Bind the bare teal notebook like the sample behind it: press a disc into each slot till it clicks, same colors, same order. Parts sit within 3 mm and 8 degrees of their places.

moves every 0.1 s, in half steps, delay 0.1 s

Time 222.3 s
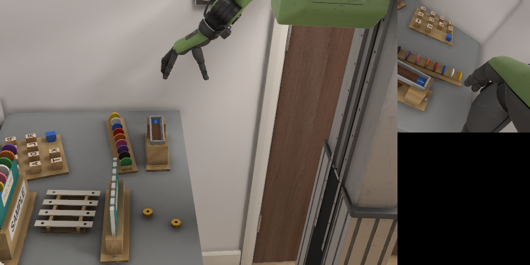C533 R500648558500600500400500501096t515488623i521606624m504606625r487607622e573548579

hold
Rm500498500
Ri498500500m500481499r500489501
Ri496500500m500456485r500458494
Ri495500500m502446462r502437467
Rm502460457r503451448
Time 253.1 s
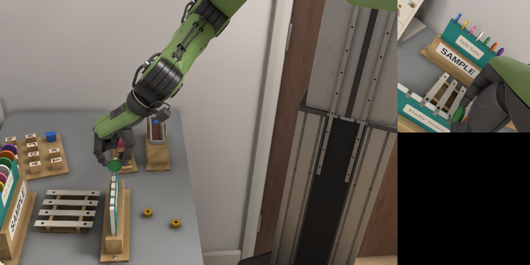C533 R463653457499600502401499488014t515526624i515565625m506545563r490543556e513594529

R494512500
R496516499500502497500
R499516499
R500514500
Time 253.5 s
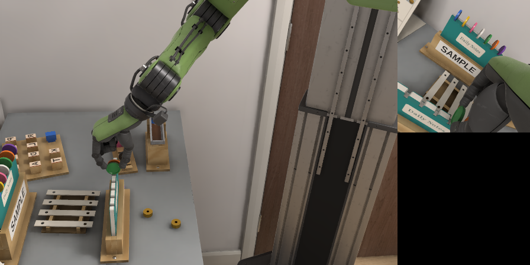C533 R463655457500600502401500489014t515526624i515565625m506545563r490543556e514595528

R500510500
R500506500501500499500
hold
hold
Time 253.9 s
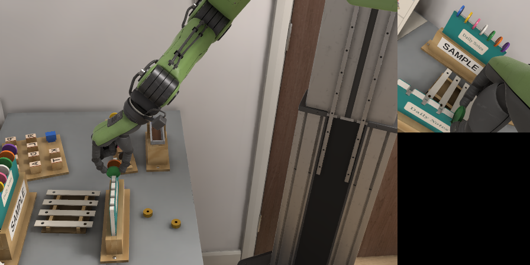C533 R462658457501600502401501489014t515526624i515566625m506545563r490543556e514595527

hold
R499504501t502519494i502482494
R499506501t503520494i503481494
R499510501r500501499
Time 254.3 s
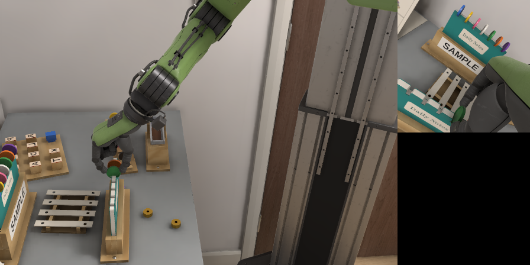C533 R462658457501600503401501489014t515526624i515565625m506545563r490543556e514596527

R497514503
hold
hold
hold
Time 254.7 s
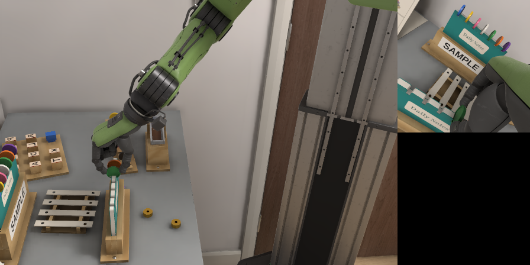C533 R462658457501600502401501489014t516526624i516566625m506545563r490543555e515596526

R497510503
R500500503
R501490501
R500490500499500501500
R500492500499500501500
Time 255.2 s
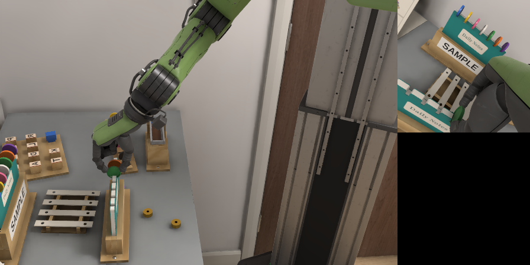C533 R463657457501600503401501489012t516528624i516564625m506545563r490543555e514596527

Rt501514496i502486495r500500501
Rt500507498i501493498m500500501r500499502
Rt499503499i499497499m500499503r500498503
Rt499503500m500499504r500498503
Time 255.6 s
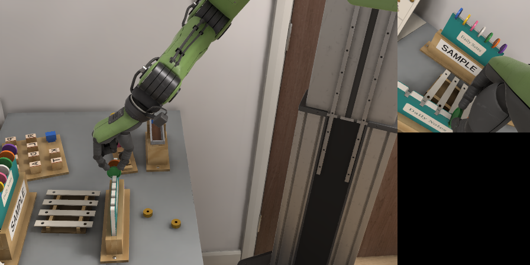C533 R463656457500600502401500489007t516531623i516562624m506545563r490543557e514595528

R500506500t500502500i500497500m500500502r500500501
R500512500501500499500t501501500i501499500m500501499r500501499
R501518501500500497500t501500500i501500500m500500498r500501498
R500518503t501498500i501501500m500500498
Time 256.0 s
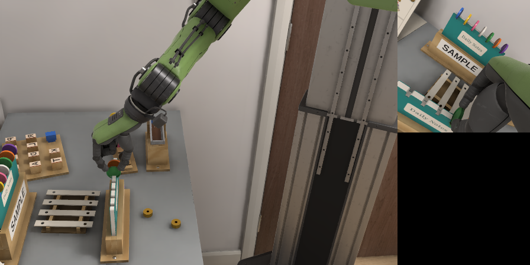C533 R463656457501600502401501489009t515530624i516564625m506545565r490542558e514595527

R497518503t501497500i501502500
Rt501497500i501501500m500501499
Ri500500499
Ri500499499
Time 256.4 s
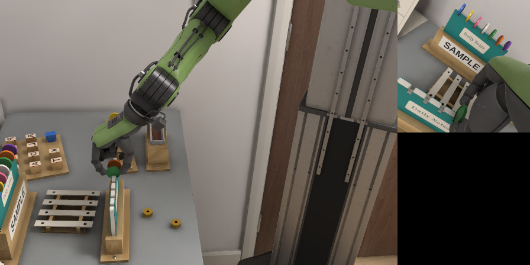C533 R463659457501600502401502489017t516524624i516568625m506545563r490543557e515596527

Rt500501499
hold
hold
Rt499502500i499499500m500498511r500498509
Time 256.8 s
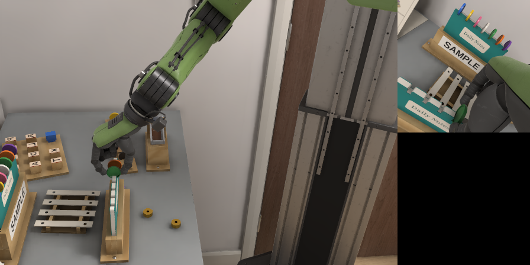C533 R463659457501600502401502489018t516524623i516568625m506545563r490543557e515596527

R500498500t500508499i500494499m500498508r500498507
Rt500514498i501488497m500500503r500500502
Ri501487497m500500497r500500497
R500496500t500513497i501486496m500500497r500500497
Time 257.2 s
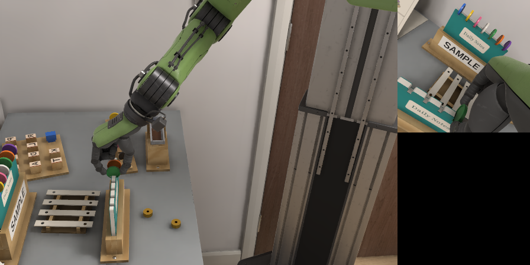C533 R463659457501600502401502489014t516526624i516568625m506544570r490541562e515596527

R500492500t501513497m500500497r500500497
Rt501514497i502486497m500500497
R500496500500500500500m500500497r500501497
hold
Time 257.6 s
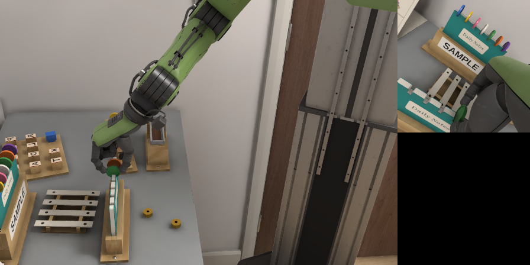C533 R463658457501600502401501489014t516526624i515567625m506543566r490541559e515596527

Ri502486496m500501498r500501498
Rt501511497i502489497
R500500500t500504499i500496499m500500501r500500501
R500504500t500499500i500501500
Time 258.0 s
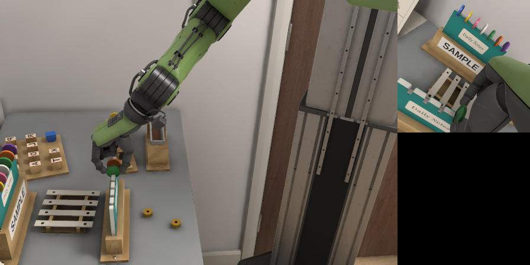C533 R463658457501600502401501489015t516526624i516567625m506544564r490542556e515596527

R501502501t500498500i500502500
R501496501t500497500i500503500
R500484500500500503500t500496500i500504500
R500476506t500489500i500511500m500499504r500499504
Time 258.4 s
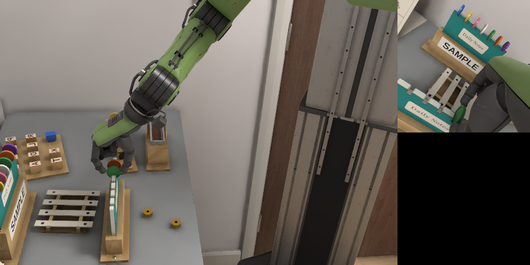C533 R463657457501600502401501489019t516523624i516570625m506544565r490542558e515595527

R497484528503500506500m500500506r500499505
R494498557503498506500m500500506r500499505
R488514582503496506500m500500505r500499504
R483524597503496506500i499501500m500500503r500499503
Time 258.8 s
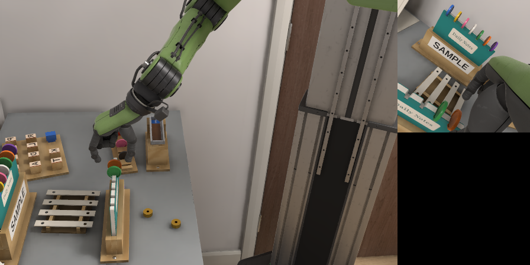C533 R462655465497600504401497488034t516513624i516580625m506543571r490541563e512591534

R476526604501496504500r500500502
R472524603500494503500
R471524601500492500500m500500501
R469522603497492497500
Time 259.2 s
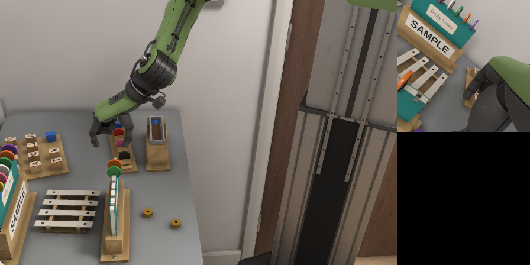C533 R456661488494600504401494484034t516513624i515581625m506543574r490540566e507578548

R468518604497492494500
R466514603497490491500
R466514603499490490500
R468512604500492489500
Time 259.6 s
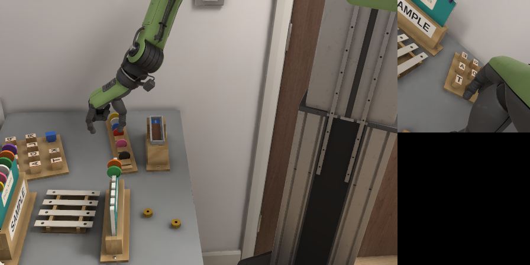C533 R449665510499600502403499477034t516513624i515581625m506543574r490540566e501562555

R472510606500494489500
R478508606500494489500
R485512607499494490500
R492516606499494493500
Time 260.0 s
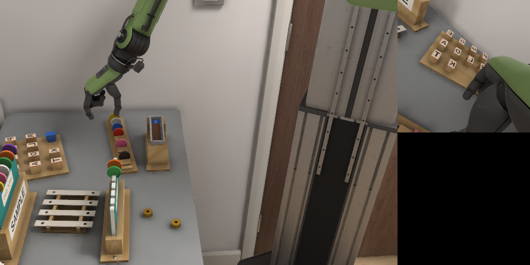C533 R444667533507600502404507472034t516513624i515581625m506543574r490540566e499556557

R505526593499496499500
R515536575499498501500
R518544550499500504500
R517542526497500506500
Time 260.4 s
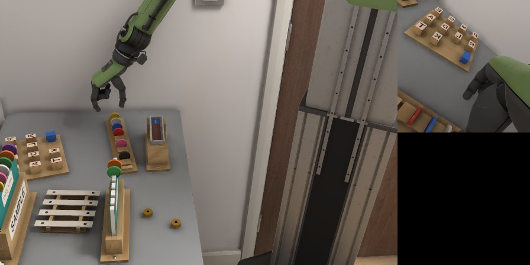C533 R446673552508600501405508470034t516513624i515581625m506543574r490540566e506563560

R510528507
hold
hold
hold
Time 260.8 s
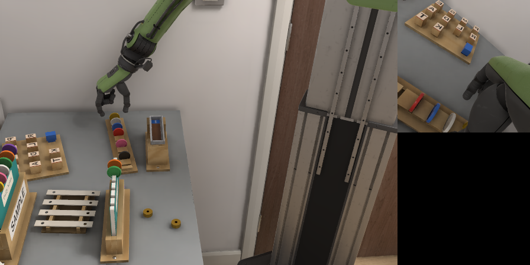C533 R447678553506600499405506470034t516513624i515581625m506543574r490540566e510571558

hold
hold
R500498500
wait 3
R507512501501500501500t499505500i500495500
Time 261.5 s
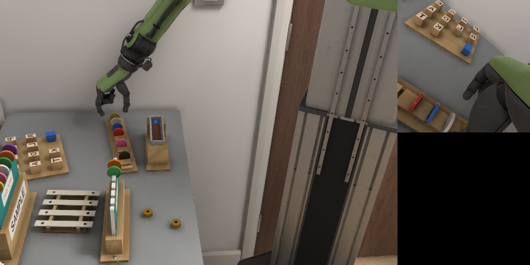C533 R447678554506600499405506470034t516513624i515581625m506543574r490540566e510571558

R510526502500502503500
R507530501500502506500t500505500i501495500
R503526500t500504500i500495500
R501520499500500503500t500504500i500495500
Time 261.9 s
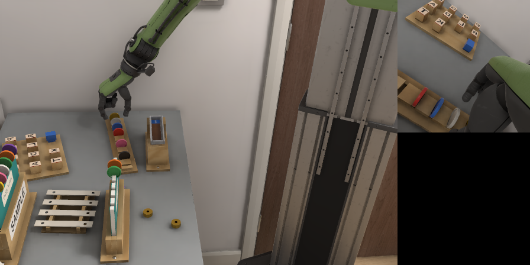C533 R448682554504600500404504471028t515517624i515576625m506543574r490540566e512576555

R503514500500500503500i500495500
Rt500504500i500495500
R500502500t500504500i500495500
Rt500504500i500495500
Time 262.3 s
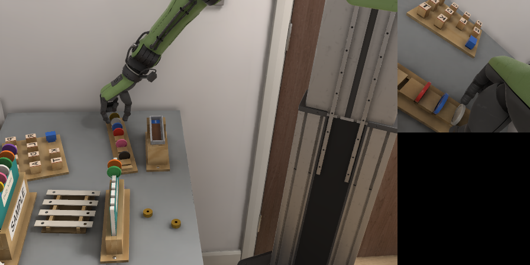C533 R449685554502600500404502470021t515521624i515570625m506543574r490540566e513580552

Rt500504500i500501500
Rt500501500i500501500
Rt500503499i500494498m500500499
R500496500t500508498i501488497m500500497r500500497
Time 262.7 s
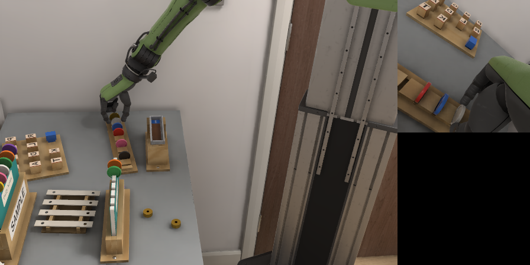C533 R449685554502600500404502471016t515525624i515569626m506543574r490540566e513580552

R500480500500500497500t501512497i502486497
R496462496501500493500t501513497m500500497r500500497
R489446474500500492500m500500497r500500497
R484440446501500493500m500500497
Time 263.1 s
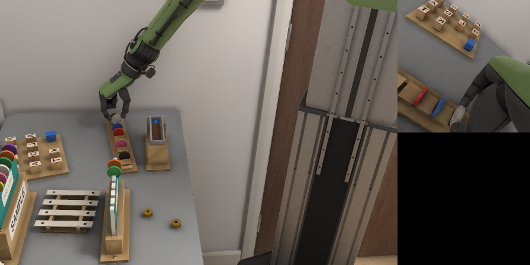C533 R448681554505600500405504471014t515525624i516565625m507543571r490540563e512574556

R483440422503502494500m500500497r500500497
R490446407503502497500m500500497r500501497
R500456397501504501500
R508462394501506504500m500500497r500501498
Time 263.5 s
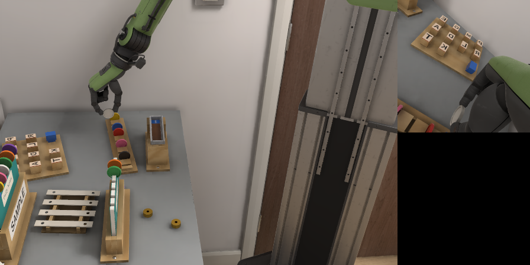C533 R445669539508600502404508472014t515525624i516565625m507543567r490541559e502558559

R515466396501506507500
R522468397500504511500
R527470396498504513500m500501498r500501499
R529468399497506514500
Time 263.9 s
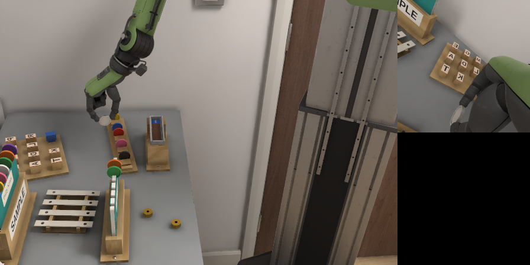C533 R447662516503600503403503476014t515525624i516565625m507543564r490542557e495552555

R531468403497506514500
R531468400498504513500
R529468399497504511500
R527466398497506508500
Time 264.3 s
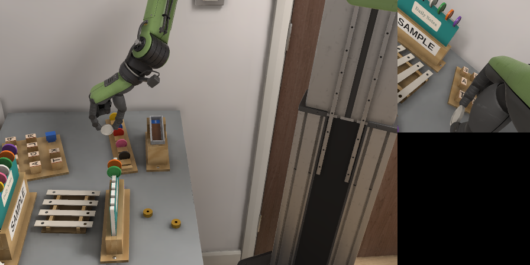C533 R453655495493600501402493480014t515525624i516565625m507544563r490543556e497559553

R524468398497506506500
R522470397497504500500
R521476396497504497500
R521484398497504494500
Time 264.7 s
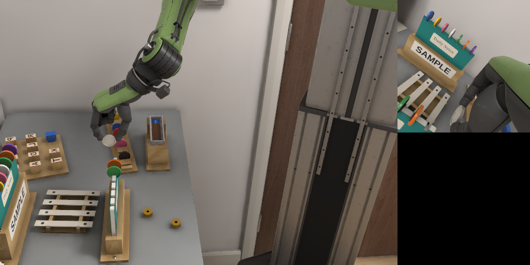C533 R458648472489599500402489484014t515525624i516565625m507544563r490543556e504577545

R519504414497502489500
R516524434499502487500
R513536459500502489500t502513497m500501500
R509536480502502490500
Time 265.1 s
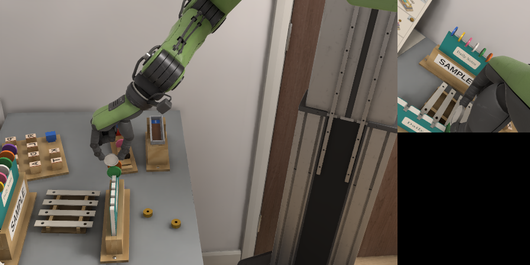C533 R463648453496600499401496486014t515525624i516565625m507544563r490543556e512593529

R506522494
hold
hold
R500500500
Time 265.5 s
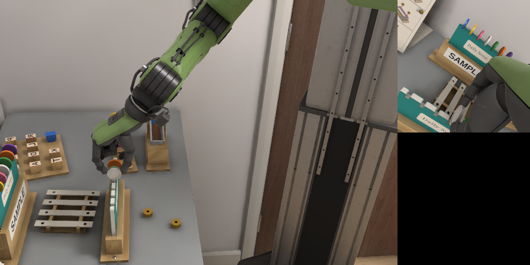C533 R464653451501600499401501487015t516526624i516566625m507545563r490543556e515596524

hold
R499506501
R497512503
R497516503501500499500
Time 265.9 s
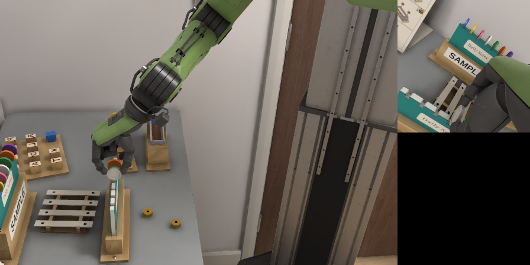C533 R464654451501600499401501487015t516526624i516566625m507545563r490543556e515596524

R500516500
R499514499500500497500
R499510499
R500504500
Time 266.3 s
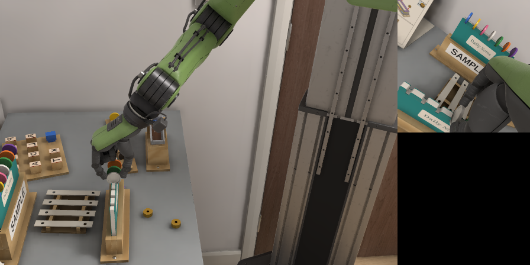C533 R463657451502600500401502487015t516526624i516566625m507545563r490543556e515597523

hold
hold
R499504501t502518495i502483494
R497506500t502519495i502482494
R497510500t502520494i502481494
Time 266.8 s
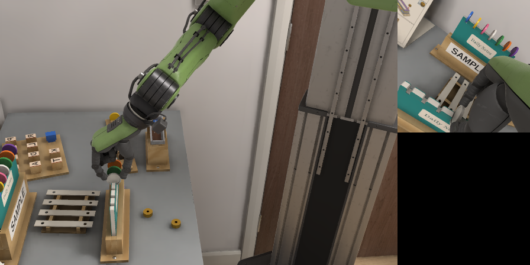C533 R463658451502600500401502487014t516526624i515565625m507545563r490543556e516597523

R496512501
R497512503
hold
hold
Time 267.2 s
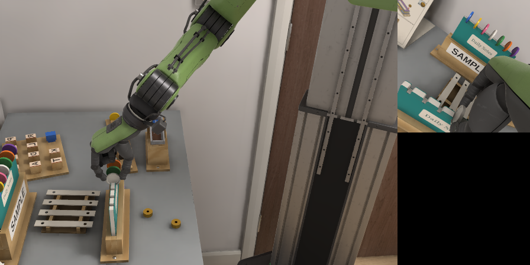C533 R463658451502600499401502487015t515526624i515565625m507545563r490543556e516598522

R497508503
R500498503
R501488501501500501500
R500490500
hold
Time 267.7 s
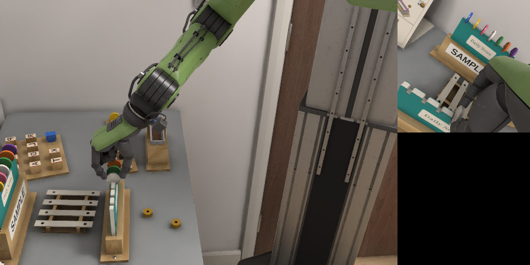C533 R463657451502600500401502487013t516527624i515565625m507545563r490543556e515597523

R503496500
Rt501516496i503484495
Rt500508498i501491497m500499501
R500506500t500502500i501496499m500500501
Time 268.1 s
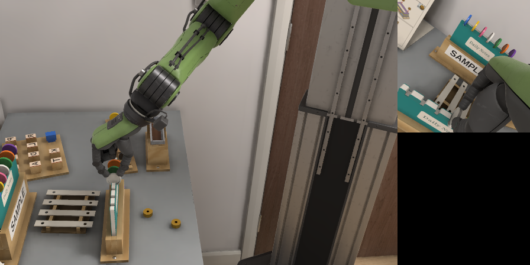C533 R463656451502600500401501487006t516532623i516561624m507545563r490543556e515597523

R500514500t500500499i500499500m500501500
R500520500500500497500t500499500i500501500m500501499
R500520503t501499500i500502500
Rt501497501i500502500
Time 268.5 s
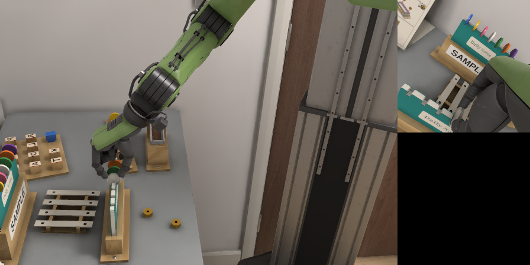C533 R464657451502600499401502487011t515529623i515564625m507546563r490543556e515597523

Rt501497500i501502500
Rt500498500i500501500
hold
Ri500499499
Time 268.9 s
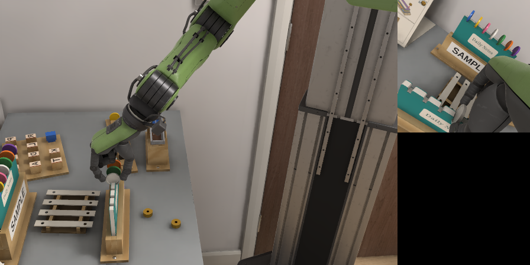C533 R463659451503600500401503487018t516524623i515568625m507546562r490543556e516598523

Rt499502500i500498499m499498512r500498510
R500500500t500508499i501492498m500498509r500498508
Rt500514497i502487497m500499504r500500502
Rt500514497i502486497m500500497r500500497
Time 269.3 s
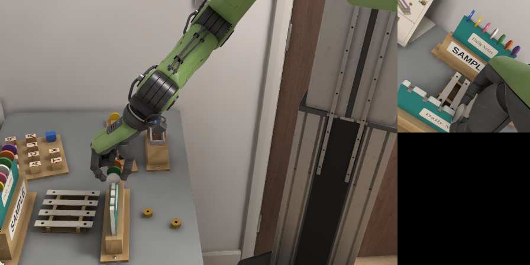C533 R463659451503600500401503487015t516525624i515567624m506543571r490541564e516598523

R500498500r500500497
R500494500m500500497r500500497
R500492500m500500497
Rt501515496i502486496m500500497r500501497
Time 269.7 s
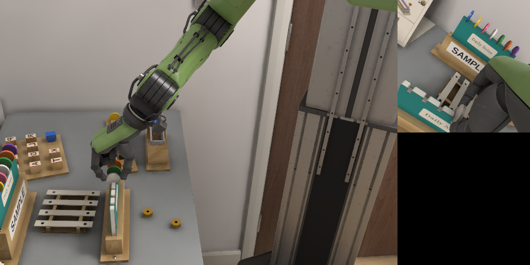C533 R463658451503600500401503487014t516525624i516567625m506543567r490541559e516598523

R500496500500500500500
Rm500501498r500501498
hold
hold
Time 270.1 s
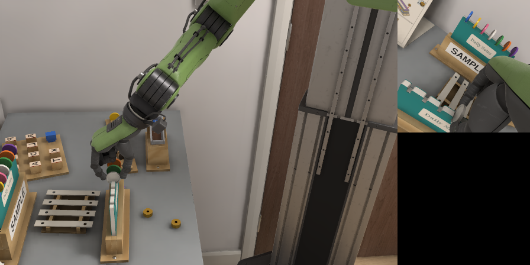C533 R463658451502600500401502487015t516526624i516567625m506544564r490542556e516597523

R501502499t500507499i500493499
R501506499t500499500i500499500m500499501r500500501
Rt500498500i500501500
R500498500t500498500i501503500
R501486501500500503500t500497500i500504500
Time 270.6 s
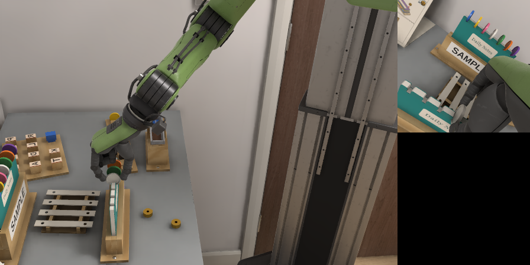C533 R463658451503600500401503487017t516524624i515568625m506544564r490542557e516598523

R501474504t500493500i500508500m500500502r500499502
R498474524501498507500t500490500i500510500m500500506r500499505
R495480549503498509500i500508500m500500506r500498506
R493492576504498510500t499495500m500500506r500499505
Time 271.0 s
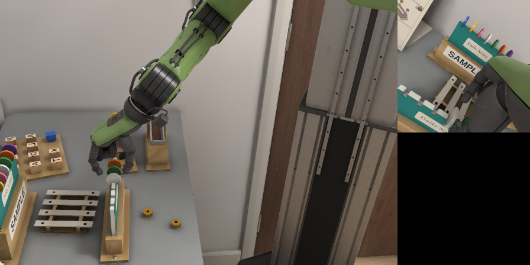C533 R463654453500600500401500486028t516517624i516576625m506543567r490541559e514596526

R496502593504496507500i499502500m500500504r500499504
R495514603503494506500
R492520606503494503500i500501500
R489524606501494499500m500500501
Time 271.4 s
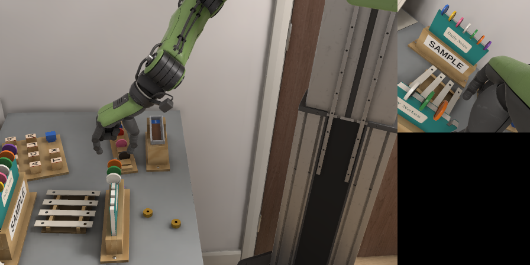C533 R462654472494600503402494483035t515512624i515581625m506543573r490540565e509584543

R487528605501492496500
R483530603501492493500
R482532604502494490500
R483536603502494487500
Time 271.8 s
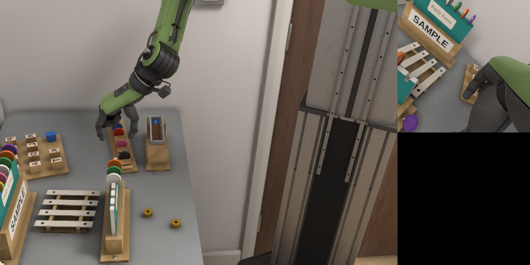C533 R459660495496600503403497478035t515512624i515581625m506543574r490540566e503566554

R486542600502494487500
R490548593500494489500
R498552583497494491500
R502550559494496494500
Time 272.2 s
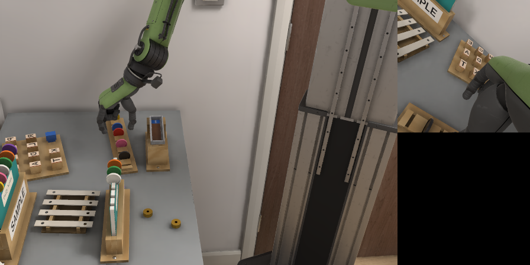C533 R456669516505600504404506473035t515512624i515581625m506543574r490540566e503561558

R505544534494496497500
R504526513
hold
hold
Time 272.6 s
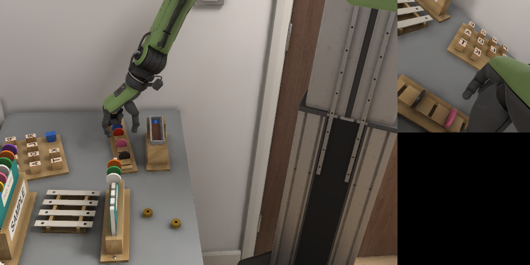C533 R457678525508600500405508470035t515512624i515581625m506543574r490540566e509568559

hold
hold
R499514499499500501500t500505500i500496500
R499528499i500495500
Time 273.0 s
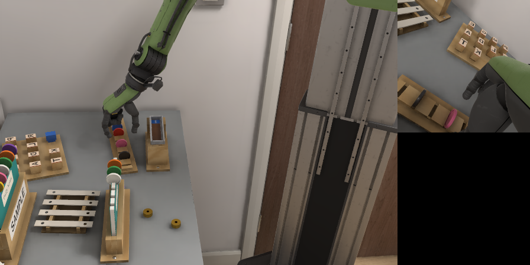C533 R457678525508600500405508470035t515512624i515581625m506543574r490540566e509568559

R499530499500502503500t500505500i500495500
R499526499t500504500i500495500
R500520500t500504500i500495500
R500514500500500500500i500495500
